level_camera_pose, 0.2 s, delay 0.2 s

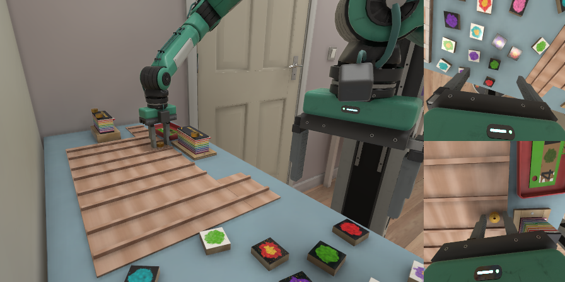R -171 288 770, 0 100 0, 75 0 66, 38. L 169 167 283, 0 100 0, -71 0 70, 110. Base. Camera 304, 0 34 94, 100 0 0
R457572442500600500575500566038 L542542321500600500429500570110 B500500500

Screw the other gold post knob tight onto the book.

R457572443500600500575500566020
